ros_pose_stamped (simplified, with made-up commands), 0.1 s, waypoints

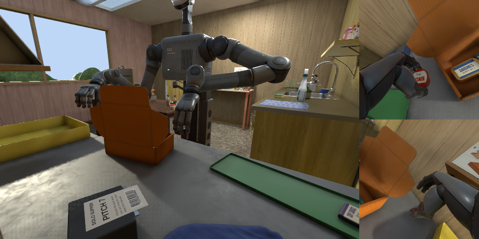R 570 -183 192, 41 29 -87, 71 50 50, 60, tips 17 9 123, 27 85 124, 6 86 125, -16 85 121. L 448 211 136, 2 -6 -100, -97 -25 0, 52, tips 17 -13 123, 27 -81 124, 6 -82 124, -15 -76 121. Base. Camera 966 524 339, -82 -51 -27, -53 85 1
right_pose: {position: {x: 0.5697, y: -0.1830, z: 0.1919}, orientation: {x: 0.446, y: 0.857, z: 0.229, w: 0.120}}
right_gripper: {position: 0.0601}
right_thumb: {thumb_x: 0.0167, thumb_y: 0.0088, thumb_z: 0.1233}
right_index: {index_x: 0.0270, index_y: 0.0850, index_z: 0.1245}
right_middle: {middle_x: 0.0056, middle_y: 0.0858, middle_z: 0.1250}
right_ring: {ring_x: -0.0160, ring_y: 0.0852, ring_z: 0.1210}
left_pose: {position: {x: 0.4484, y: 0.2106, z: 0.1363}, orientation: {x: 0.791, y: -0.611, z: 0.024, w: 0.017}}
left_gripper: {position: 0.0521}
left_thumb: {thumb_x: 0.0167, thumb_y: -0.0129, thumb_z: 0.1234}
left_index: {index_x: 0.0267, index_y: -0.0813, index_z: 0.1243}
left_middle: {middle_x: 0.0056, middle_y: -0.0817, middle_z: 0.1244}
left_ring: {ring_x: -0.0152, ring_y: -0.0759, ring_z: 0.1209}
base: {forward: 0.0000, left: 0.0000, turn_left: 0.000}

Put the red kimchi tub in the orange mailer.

right_pose: {position: {x: 0.5697, y: -0.1824, z: 0.1920}, orientation: {x: 0.445, y: 0.857, z: 0.229, w: 0.122}}
right_gripper: {position: 0.0609}
right_thumb: {thumb_x: 0.0161, thumb_y: 0.0085, thumb_z: 0.1236}
right_index: {index_x: 0.0267, index_y: 0.0850, index_z: 0.1240}
right_middle: {middle_x: 0.0056, middle_y: 0.0861, middle_z: 0.1252}
right_ring: {ring_x: -0.0157, ring_y: 0.0865, ring_z: 0.1209}
left_pose: {position: {x: 0.4555, y: 0.1580, z: 0.1372}, orientation: {x: 0.798, y: -0.601, z: 0.026, w: 0.017}}
left_gripper: {position: 0.0375}
left_thumb: {thumb_x: 0.0175, thumb_y: -0.0232, thumb_z: 0.1224}
left_index: {index_x: 0.0258, index_y: -0.0750, index_z: 0.1238}
left_middle: {middle_x: 0.0056, middle_y: -0.0773, middle_z: 0.1236}
left_ring: {ring_x: -0.0157, ring_y: -0.0765, ring_z: 0.1209}
